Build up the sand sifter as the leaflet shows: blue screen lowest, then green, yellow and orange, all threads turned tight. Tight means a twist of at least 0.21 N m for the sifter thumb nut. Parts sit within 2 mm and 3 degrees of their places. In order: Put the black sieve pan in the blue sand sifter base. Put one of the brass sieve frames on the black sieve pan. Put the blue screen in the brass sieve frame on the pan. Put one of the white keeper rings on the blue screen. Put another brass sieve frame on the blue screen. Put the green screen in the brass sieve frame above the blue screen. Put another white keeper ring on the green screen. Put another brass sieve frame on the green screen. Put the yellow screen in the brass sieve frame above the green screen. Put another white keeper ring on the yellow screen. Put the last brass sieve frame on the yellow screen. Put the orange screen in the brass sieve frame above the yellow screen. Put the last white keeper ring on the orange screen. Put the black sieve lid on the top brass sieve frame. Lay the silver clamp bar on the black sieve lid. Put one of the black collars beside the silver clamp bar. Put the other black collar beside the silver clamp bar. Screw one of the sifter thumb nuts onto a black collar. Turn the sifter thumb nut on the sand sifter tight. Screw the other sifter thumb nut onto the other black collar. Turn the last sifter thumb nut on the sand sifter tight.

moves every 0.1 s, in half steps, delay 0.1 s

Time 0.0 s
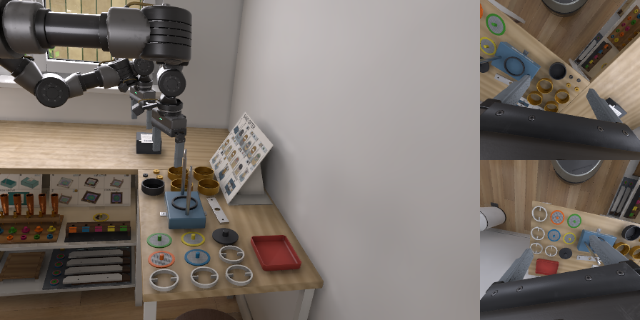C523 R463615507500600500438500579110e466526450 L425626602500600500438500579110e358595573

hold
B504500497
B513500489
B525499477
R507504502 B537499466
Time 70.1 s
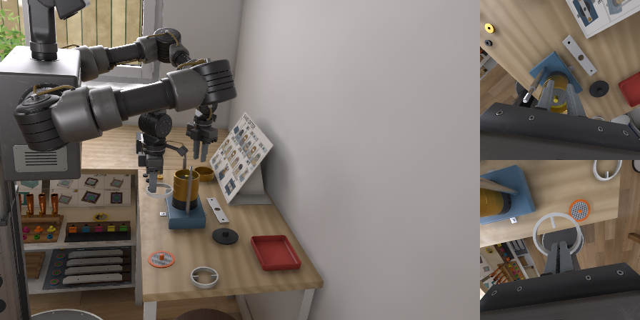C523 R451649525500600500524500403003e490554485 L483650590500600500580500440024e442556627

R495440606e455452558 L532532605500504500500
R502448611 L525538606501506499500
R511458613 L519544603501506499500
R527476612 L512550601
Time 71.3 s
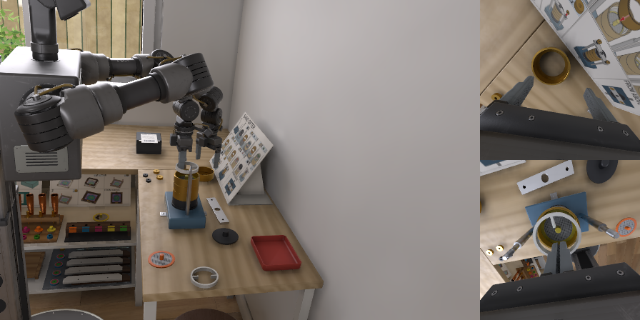C523 R467653572500600500524500403003e474557516 L487680649500600500575500434104e432579644

L488522529
R500502497 L495510512
hold
L500500500
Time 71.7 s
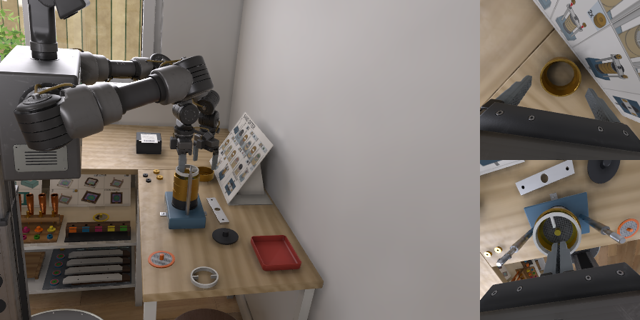C523 R467655572500600500524500403003e475559516 L484684654500600500575500434105e431584646

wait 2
R500502500
R500506500
R500510500500502500500
R500512500
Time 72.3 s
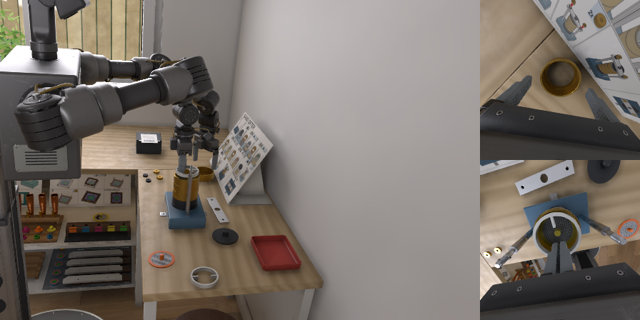C523 R468656572500600500524500403003e475560516 L484684654500600500575500434105e431584646

R500512500
R500512500
R500512500
R500512500
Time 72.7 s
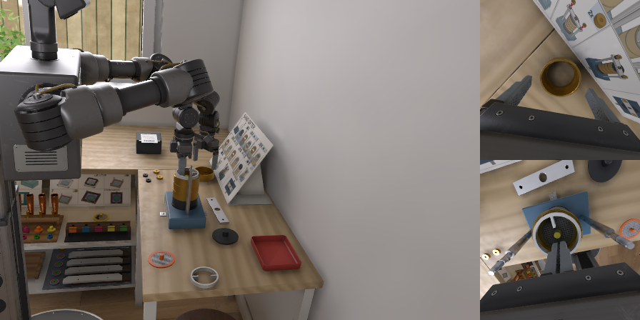C523 R468658572500600500523500403003e475561516 L484684654500600500575500434105e431584646

R500512500
R500512500
R499512499
R499512499
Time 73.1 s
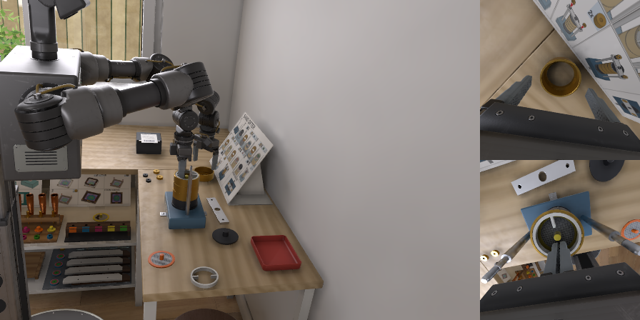C523 R468661572500600500523500403003e475563517 L484684654500600500575500434105e431584646

R499510499
R500508500
hold
hold
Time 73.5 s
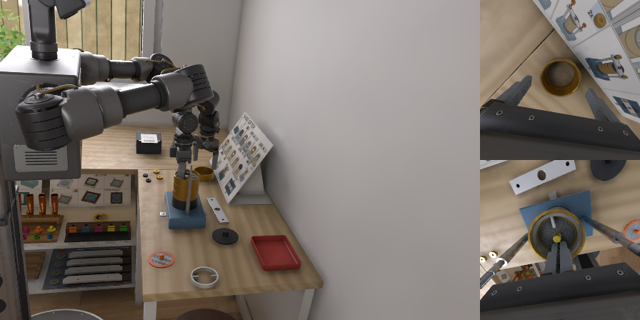C523 R468663572500600500523500403003e475565517 L484684654500600500575500434105e431584646

R500500500500500500510 L500502500
L500518500
L503534500
L503546500
L504548499
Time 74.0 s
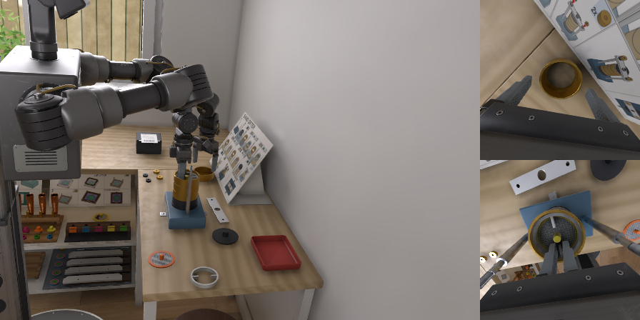C523 R468663572500600500523500403013e475565517 L484687654500600500575500434105e431586645

L500538500e503540492
L500524500500500500476
L500512500
L501506499
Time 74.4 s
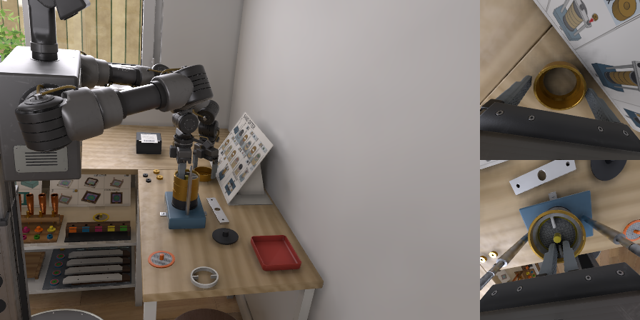C523 R468663572500600500523500403013e475565517 L485695655500600500575500434104e433594642

hold
hold
hold
hold
hold
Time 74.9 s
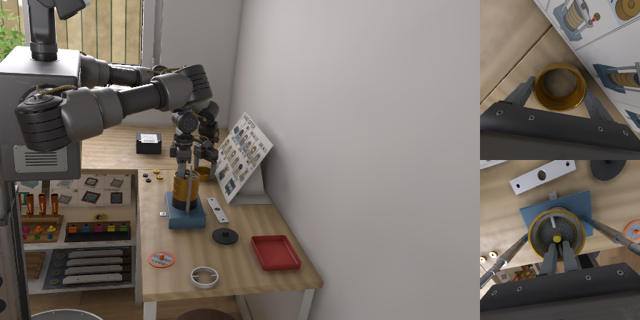C523 R467663572500600500523500403013e475565517 L485695655500600500575500434090e433594642

R500482500 L499486499
R500462497 L500468494
R498444480e506448476 L507442478
R496442456e517444459 L513424457
R494460420e537462436 L518418436
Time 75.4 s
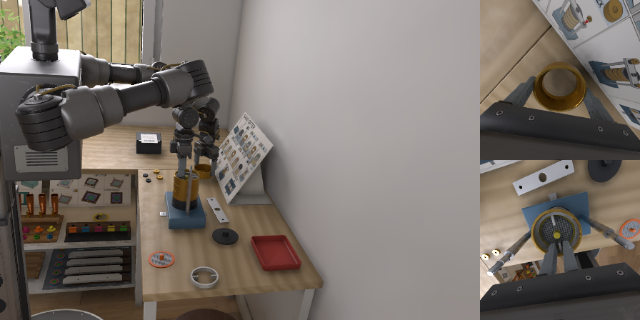C523 R467657571500600500523500403013e475560515 L485690653500600500575500434090e432590644

R493490392500502500500e550484418 L521424421
R493518381500504500500e554500413 L521432409
R495534382499504501500e549512417 L520436408
R493548386499506501500e544526423 L517438408
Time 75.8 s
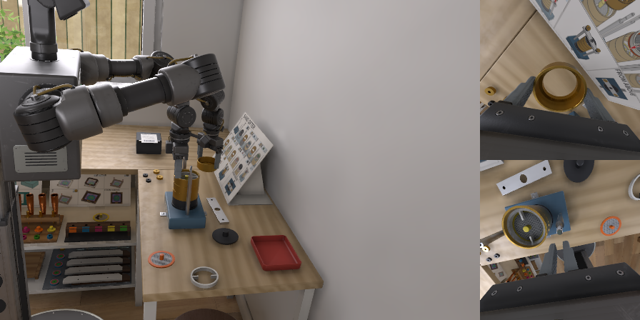C523 R466653552501600501522500402013e484555500 L489675638500600500575500434090e434580643

R491556390499506501516 L514440405
R494564393 L512440402
R497568396500504500500 L509444399e524452460
R498576401500504500500 L505446400e526448453
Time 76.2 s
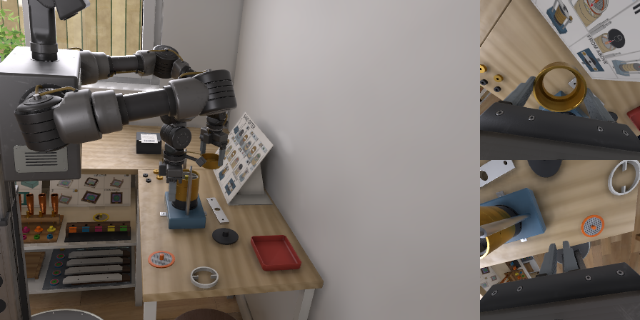C523 R465664530500600500519500402013e492562486 L492663620500600500575500434090e438573637

R496578405500504500500 L499448399e524444449
R498576413 L491448399e518450454
R499568426 L484450397e517458456
R499552448 L474456401e513458457
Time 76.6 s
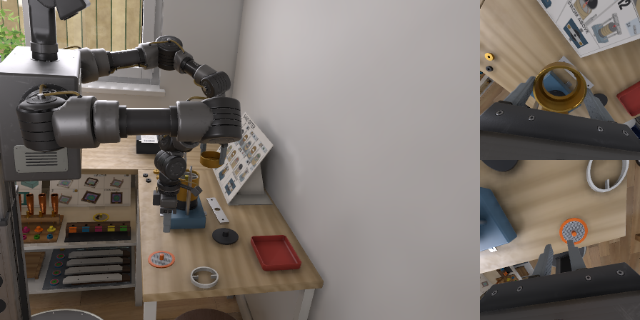C523 R465679511500600500516500401029e497575472 L493652599500600500575500434090e443562627

R499534469 L462462403e508454461
R501516486 L442474413e503464473
L427490426e501484489
L424516453e500508506
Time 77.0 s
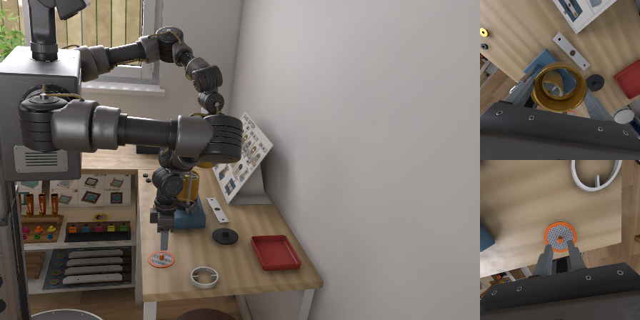C523 R465687503500600500516500401029e498582466 L485645580500600500575500434090e445554620

L435536475e501522513
L461540492
L483530499
L496518501
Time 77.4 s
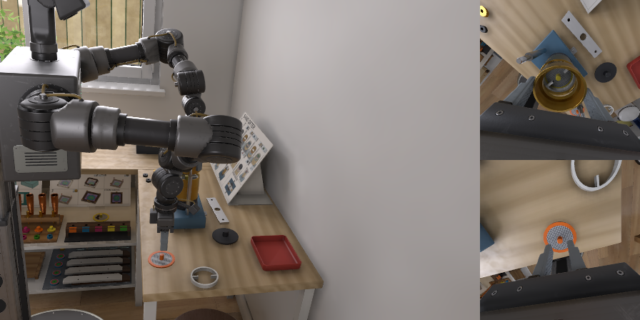C523 R465687503500600500516500401029e498582466 L473650573500600500575500434090e445556621

hold
L500500500
hold
hold
L500500500
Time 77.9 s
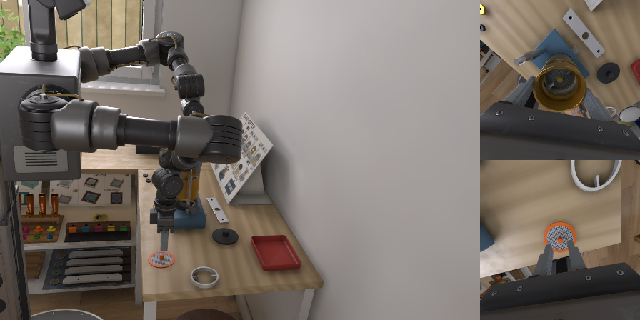C523 R465687503500600500516500401029e498582466 L472652573500600500575500434090e445558621

L501502499
L501506499
L500508500
L499510501
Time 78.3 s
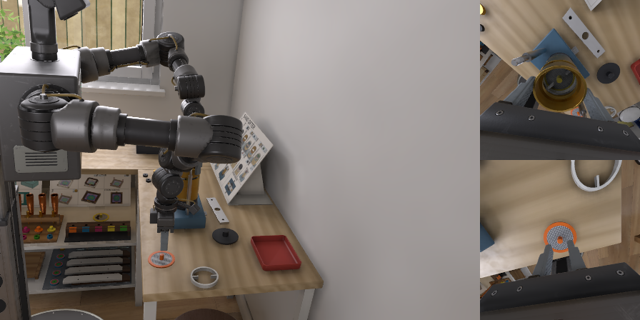C523 R465687503500600500516500401029e498582466 L473653573500600500575500434090e445559621

L499512501
L500510500
L500508500
hold
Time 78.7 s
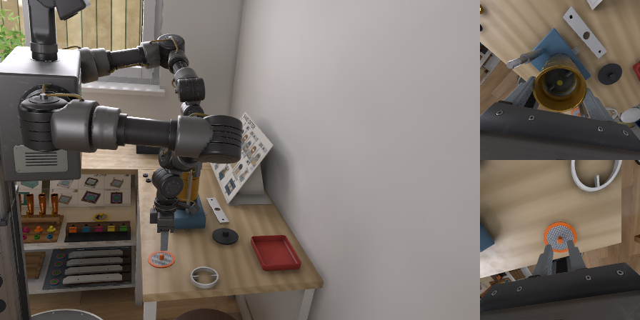C523 R465687503500600500516500401029e498582466 L473655573500600500575500434090e446560621

hold
R499502499 L500500500500498500512
R497516500500502500500
R494534500
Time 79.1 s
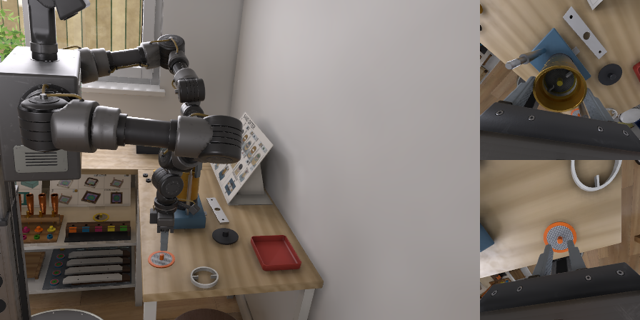C523 R465687503500600500516500401029e498582466 L473656573500600500576500435090e446561621

R496546501e497550497
R496546498e495558488
R499536499e497548484
R499524499500500500471
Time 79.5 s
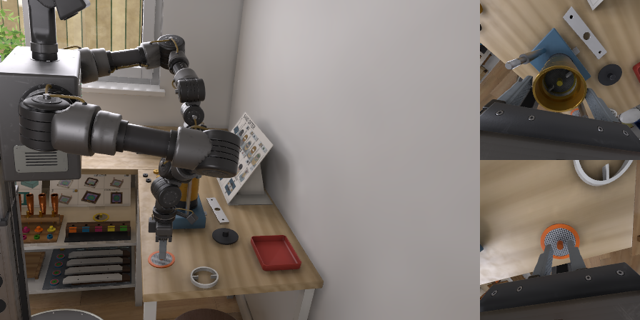C523 R464696503500600500515500401029e498591465 L473656573500600500576500435102e446561621

R500512500
hold
R500502500
hold
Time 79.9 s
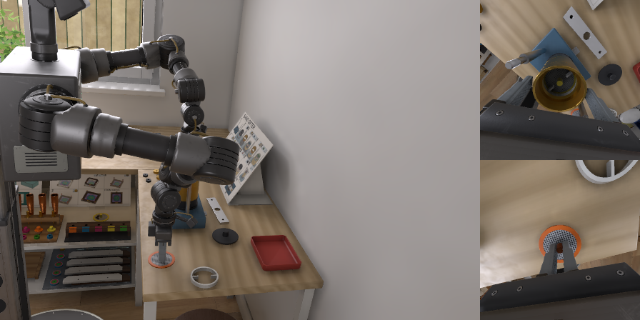C523 R464698503500600500515500401012e497595464 L473656573500600500576500435102e446561621

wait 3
R499486501 L500484500
R497466505 L499464501
R493438522 L496442514500494500500
R488420537 L492436534500484500500
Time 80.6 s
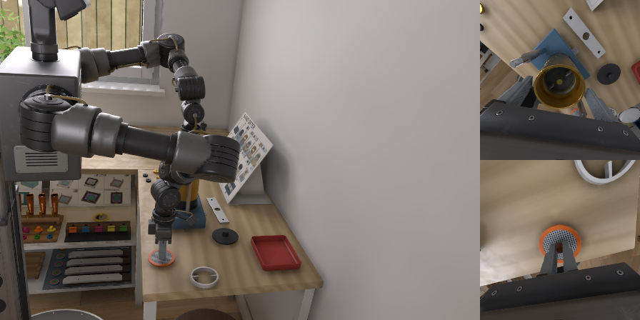C523 R464695504500600500515500401012e498593465 L473653573500600500576500435102e445559622

R484410554 L499452565500470500500
R482410564 L507480590500458500500
R483414571 L525516598500446500500e473514548
R483418574 L541542592500436500460
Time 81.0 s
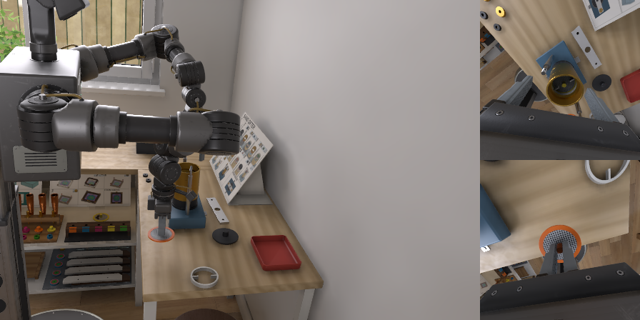C523 R461681511500600501515501401012e497579475 L472644582500600500584500446102e438554630

R487422576e475426562 L553560578500432500460
R489424579e469432562 L559568570500430500460
R493426583e468438555 L561574563501434499461
R495428588e465446555 L562576558501438499500
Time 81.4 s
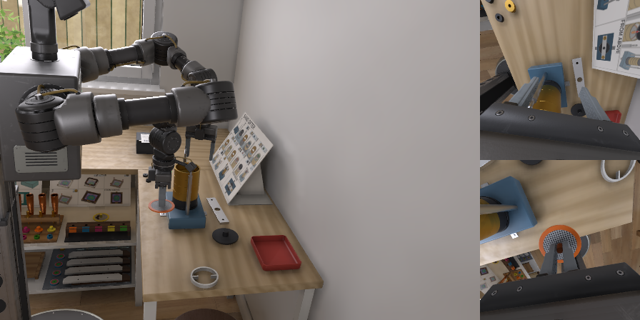C523 R458662528500600500515500401012e492564487 L482654601500600499600500493073e437562636

R499434589e464454553 L557572546501452499500
R506438591e463456552 L553564536501464499500
R514446594 L540548524501478499500
R524454596 L526530512501488499500
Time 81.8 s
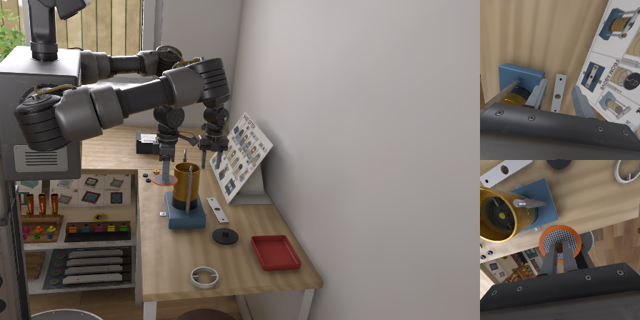C523 R458649546500600500515500401012e485554498 L493668611499600500596501529048e442574632

R538470597 L512514505
R549486592
R556510573
R556526552
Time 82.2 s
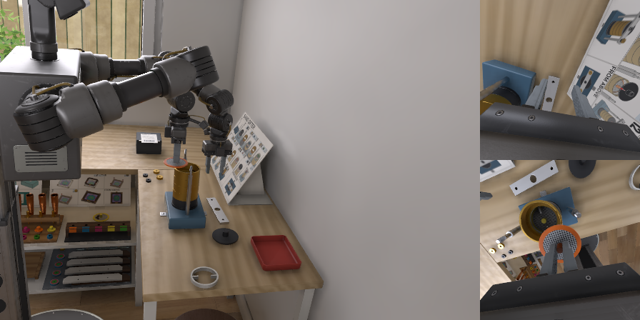C523 R463642563500600500515500401012e477551509 L497672613500600500594500534048e444577629

R541532528
R522528510
R507518499
hold
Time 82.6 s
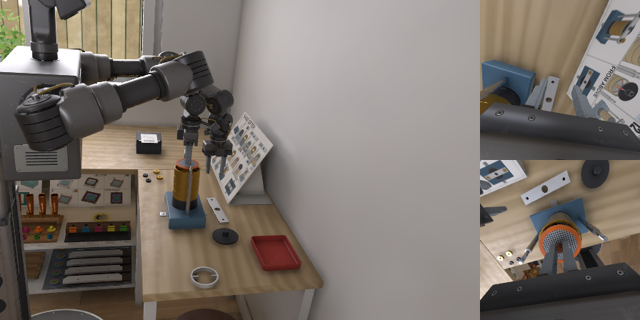C523 R473647573500600500515500401012e475556515 L497672613500600500594500534048e444577629

hold
hold
hold
R500502500
R500506500
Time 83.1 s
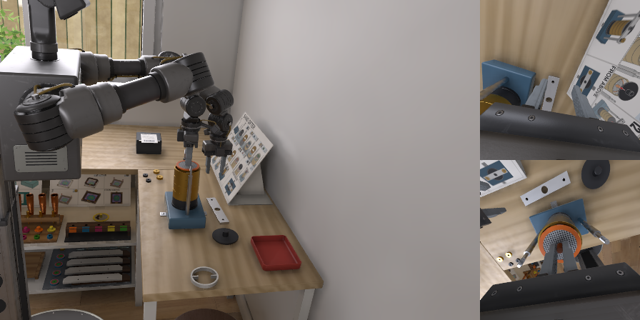C523 R473648573500600500515500401012e475557515 L497672613500600500594500534048e444577629

R499510501
R499512501
R500512500
R500512500
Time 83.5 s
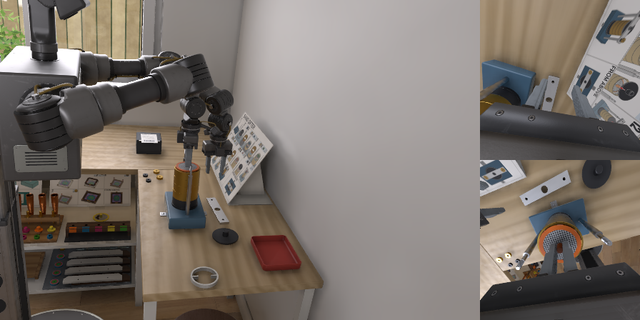C523 R473650573500600500515500401012e475558515 L497672613500600500594500534048e444577629

R499512499
R499512499
R499512499
R500512500
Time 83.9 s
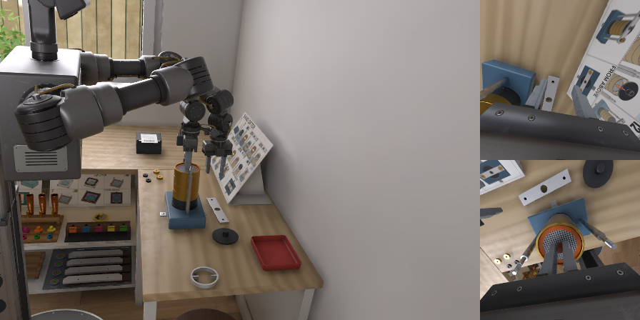C523 R473652573500600500515500401012e475560515 L497672613500600500594500534048e444577629

R500512500
R500512500
R500510500
R500508500
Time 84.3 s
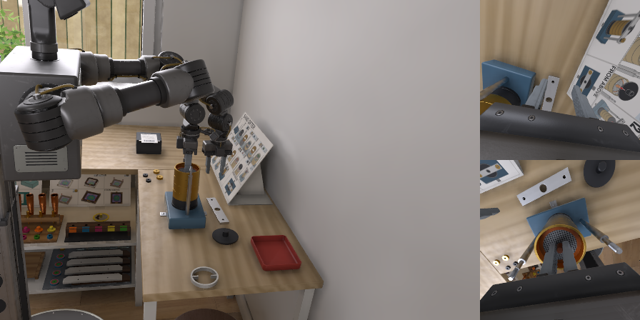C523 R473655573500600500515500401012e475562516 L497672613500600500594500534048e444577629

R500506500
hold
hold
R500502500500498500512
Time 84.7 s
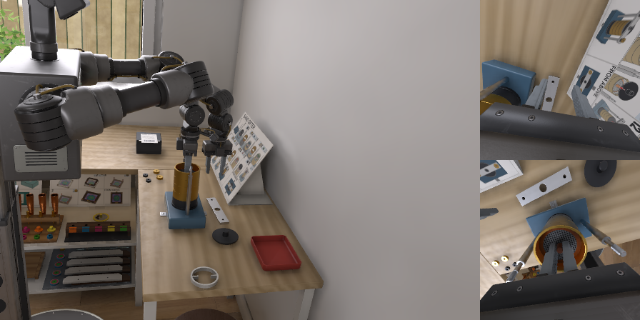C523 R473656573500600500515500401012e475562516 L497672613500600500594500534048e444577629

hold
hold
hold
R500496497
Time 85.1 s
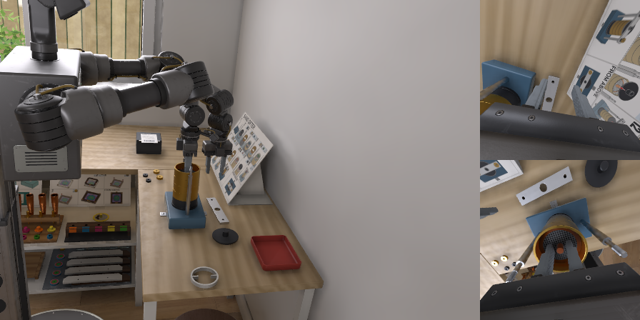C523 R473656573500600500516500401024e475563516 L497672613500600500594500534048e444577629

R500480497
R500458497
R501430489
R502414472e504430465
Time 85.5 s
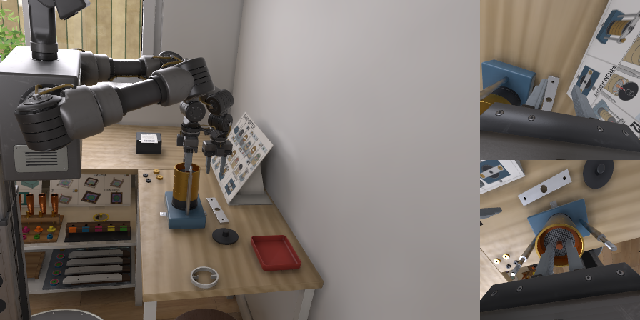C523 R473651573500600500516500401024e475560515 L497672613500600500594500534048e444577629

R508418440e521430436
R516438409
R520468389499498501500
R522494382
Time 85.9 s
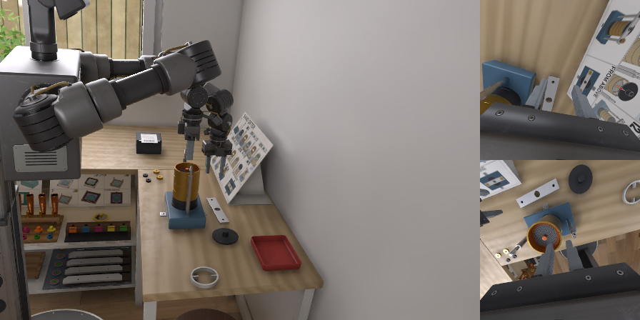C523 R475636560501600501516500401024e479547504 L497672613500600500594500534048e444577629

R522516382499496501500
R523528384
R521540388500496500500e536518402
R521548391500498500491e530524407
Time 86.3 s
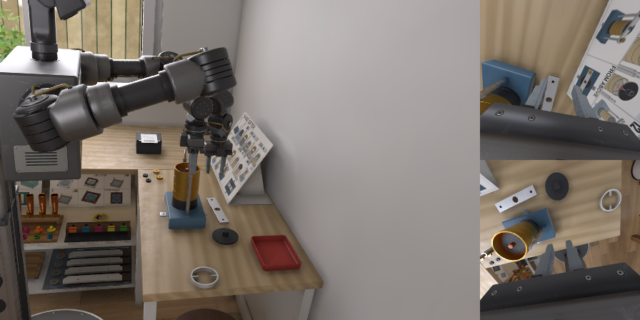C523 R480639536500600500518500402024e489547483 L497672613500600500594500534048e444577629

R522556395499498501500e527530410
R523562399499498501500
R523568405500496500500
R524574407500496500500
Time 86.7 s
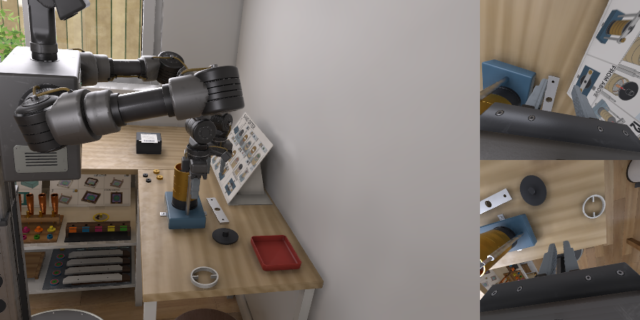C523 R484651516500600500520500402015e495553464 L497672613500600500594500534048e444578629

R525580411
R524584415500498500500
R523588421
R524588428499498499500e501558443
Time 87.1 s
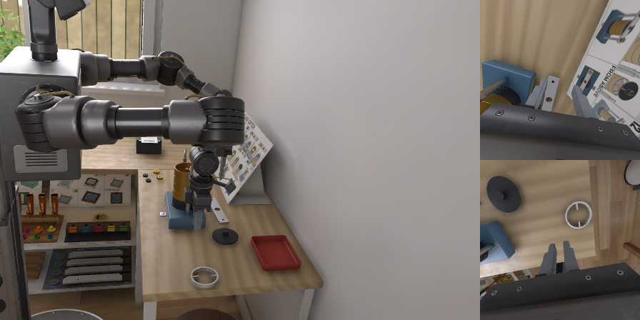C523 R489667498500600501522501403015e497565448 L497672613500600500594500534048e444578629

R524584439
R519576452
R512558465
R508536479
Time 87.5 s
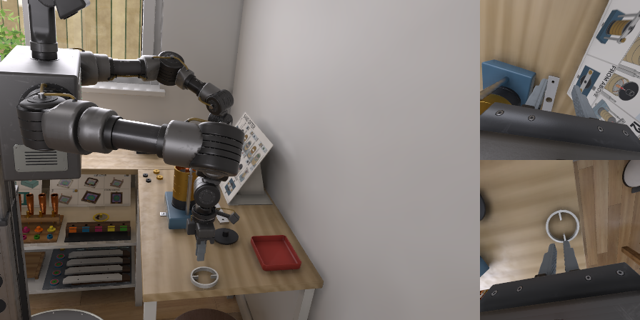C523 R493684487500600500523500403015e497577438 L497672613500600500594500534048e444577629

Re497522487
hold
R499500501
R500500500
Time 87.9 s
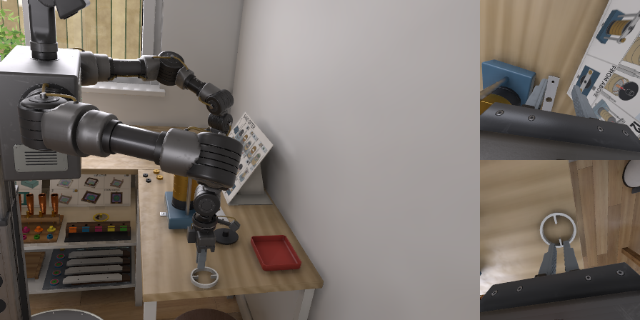C523 R494687485500600500523500403015e497582435 L497672613500600500594500534048e444577629

hold
R499510499500502500500
R496530498
R493546498500504500500
R493552498
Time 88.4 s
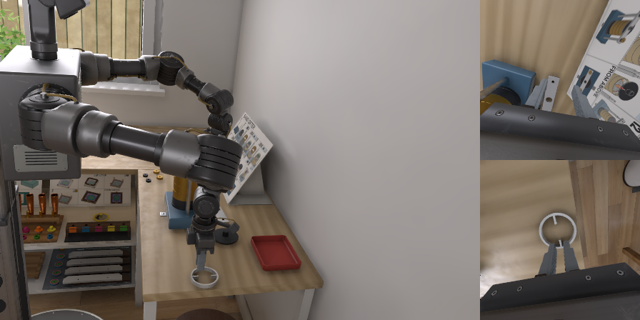C523 R494689485500600500522500402015e497584436 L497672613500600500594500534048e444577629

R497544500
R497532500500500500485
R499518501
R500508500
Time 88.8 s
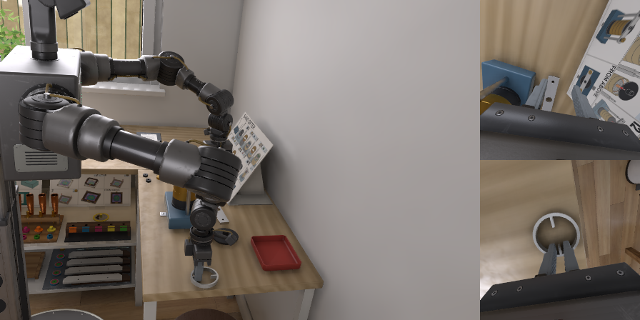C523 R493698484500600500521500402014e496591437 L497672613500600500594500534048e444577629

hold
hold
R500500500
R501486501e503484500
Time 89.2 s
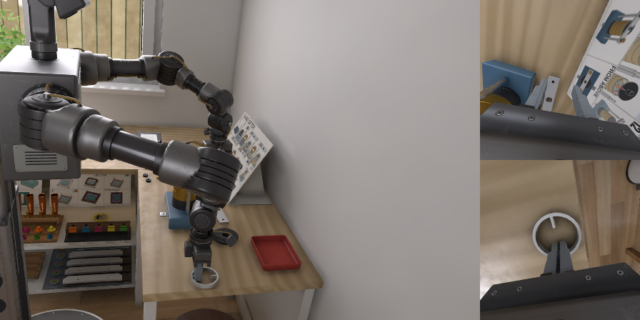C523 R493699485500600500521500402003e496591437 L497672613500600500594500534048e444577629

R502466506e504470502
R506434522e506450510
R510410539e508436525
R511400555e507430539
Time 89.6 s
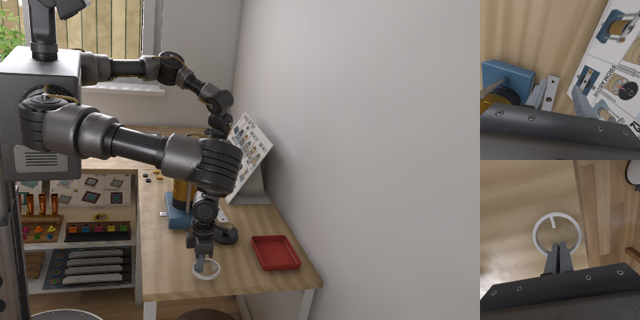C523 R494690487500600500521500402003e497586438 L497672613500600500594500534048e444577629

R507400563e506430546
R504402568e502432554
R500406572500498500500e499434559
R492408576
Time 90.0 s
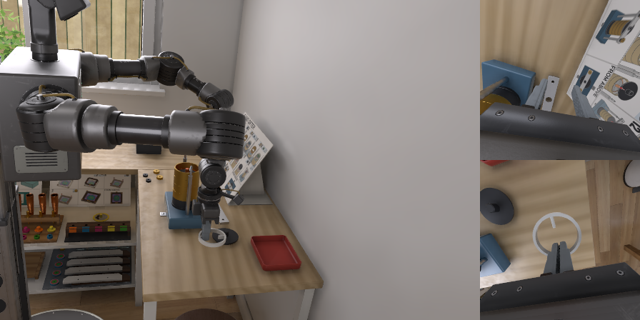C523 R495671500500600500521500402003e498572446 L497672613500600500594500534048e444577629

R489410579
R486416581499498501500
R482420585
R477424589
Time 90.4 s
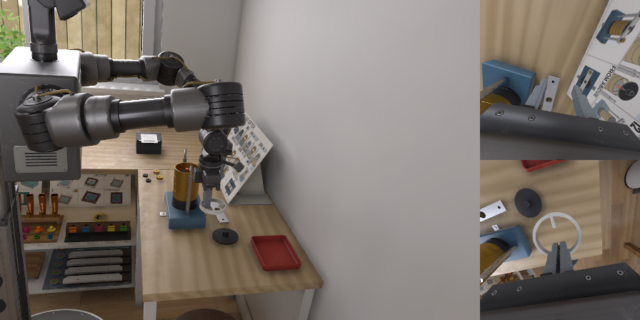C523 R493653516500600500522500402003e497560459 L497672613500600500594500534048e444578629

R472428592
R467434593500498500500e471450582
R463442594e459440587
R458450598e455448591
